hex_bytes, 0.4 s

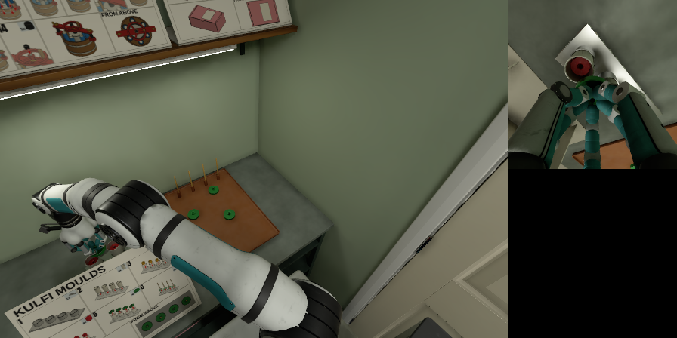R -550 776 427, 2 100 -3, 76 0 65, 11, tips 0 -12 146, 12 -4 146, 8 11 146, -9 12 146, -13 -4 146. Base. Camera 912, 0 69 73, 100 0 0

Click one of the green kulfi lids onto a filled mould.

7D76A18208038077DEFFF800800800800800800800800800800800800800800800800800800
